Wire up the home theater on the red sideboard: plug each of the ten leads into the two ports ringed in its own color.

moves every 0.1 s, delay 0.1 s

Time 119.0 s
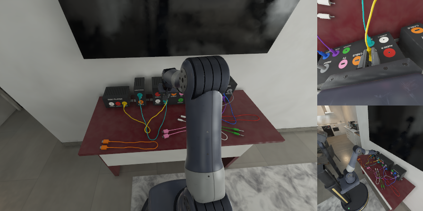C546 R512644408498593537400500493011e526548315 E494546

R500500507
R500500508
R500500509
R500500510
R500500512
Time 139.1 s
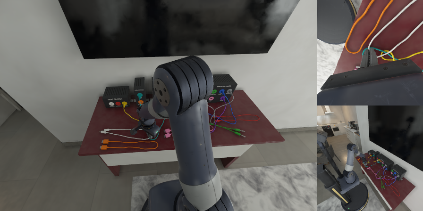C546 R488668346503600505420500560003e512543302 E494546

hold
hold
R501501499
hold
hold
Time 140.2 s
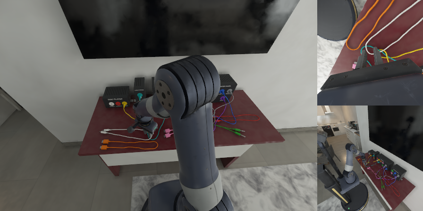C546 R482659347504600508412500547022e512540296 E494546

R467494505504473498500
R468497505504472499500
R469498505505472500500
R469499505505472501500
R470499504504472501500
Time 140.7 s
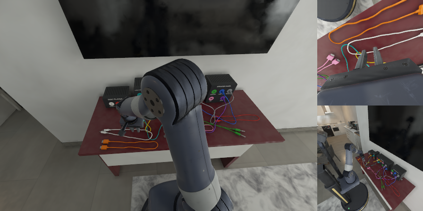C546 R464656350500599517400501497022e505542295 E494546

R471499504504472501500
R470499503505472502500
R470499504505472503500
R470499504504472503500
R469499503504472503500
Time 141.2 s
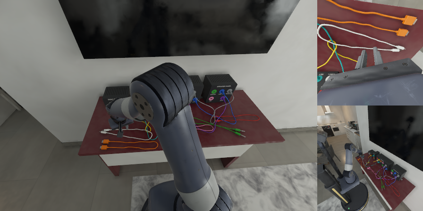C546 R447655352486597522416500446022e500544296 E494546

R468500503503473503500
R467499503503473504500
R465499503503472504500
R464498502502472504500
R465502503502476504500
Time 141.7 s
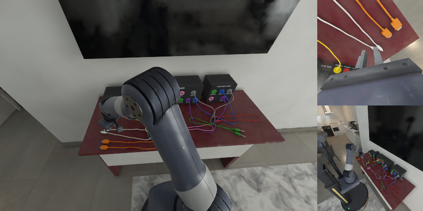C546 R428655354470594516454500411022e494550301 E494546

R469508505501482503500
R478512505501489502500
R488511504
R495507502500499501500
R498503501
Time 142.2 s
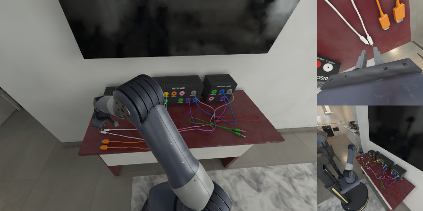C546 R415659356464593509476500403022e488557306 E494546

hold
R501501500
hold
hold
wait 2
R495503498500498500500
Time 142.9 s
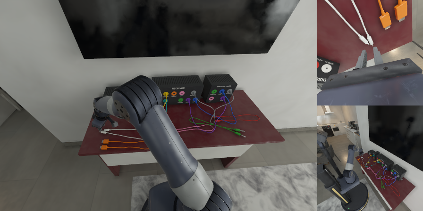C546 R415659356464593509476500403022e488557306 E494546

R489507497500496500500
R487513497500495500500
R488516497500495500500
R493518498500496500500
R498517499
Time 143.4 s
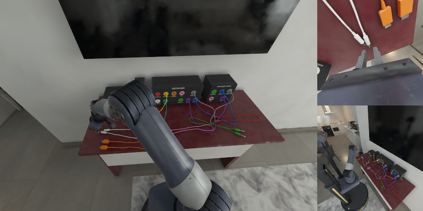C546 R409666355463593506484500401022e483563308 E494546

R501513500
R501508500
R501504499
R501502499
hold
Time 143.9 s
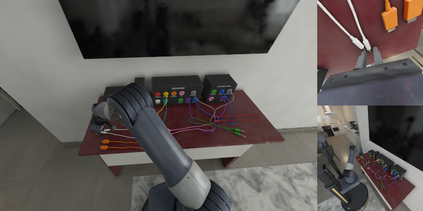C546 R409670356463593506484500401022e481565309 E494546

hold
R506501498
R512501497
R515500497
R515500498
R512500498
R509500498
